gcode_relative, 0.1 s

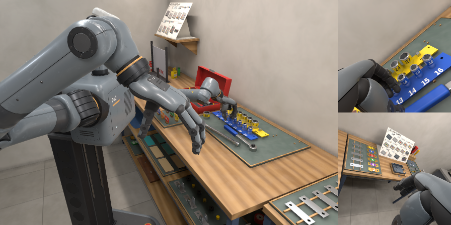R 423 -398 1198, 0 0 -100, 100 0 0, 96, tips 17 -13 122, 29 106 123, 6 107 125, -18 107 121. L 548 383 878, 7 4 -100, -81 -58 -8, 23, tips 16 -27 124, 25 -66 125, 6 -67 124, -13 -41 66. Base. Camera 530 -813 1453, -23 88 -42, 97 24 -2

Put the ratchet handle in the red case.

T2 G91 G1 X12.5 Y-23.5 Z-1.7 A-0.2 B0.9 C-0.1 S22.9
